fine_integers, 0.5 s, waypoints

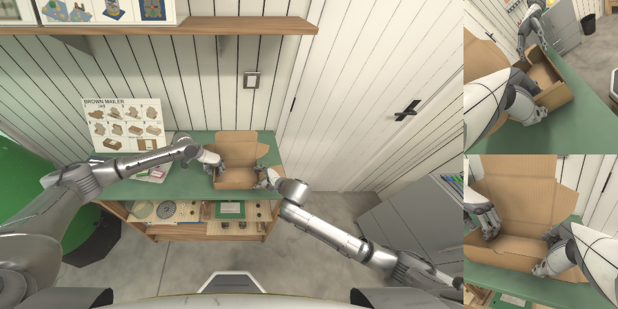R 536 -109 51, 12 53 -84, 99 -7 10, 69, tips 15 32 137, 25 118 131, 6 117 132, -13 123 127. L 591 85 42, 0 -1 -100, -5 100 -1, 6, tips 17 -42 132, 25 -64 134, 6 -66 134, -11 -68 131. Base. Head 0 48. Camera 133 1 696, 67 0 -74, 0 -100 0
53599,-10943,5129,-19810,-18954,-6821,6935,1533,3234,13660,2472,11842,13132,564,11736,13239,-1285,12324,12678,59124,8508,4200,860,-31397,137,629,1744,-4235,13151,2473,-6397,13422,630,-6570,13366,-1101,-6778,13062,0,0,0,0,8366

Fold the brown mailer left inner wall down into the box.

53556,-10872,4833,-19735,-18792,-6708,6908,1624,3466,13630,2466,11847,13129,-432,12098,13085,-380,11103,12986,59123,8590,4247,857,-31318,2694,0,1456,-6447,12229,2211,-4503,12698,610,-5743,13016,-1101,-6345,12990,3,-6,0,1,8363
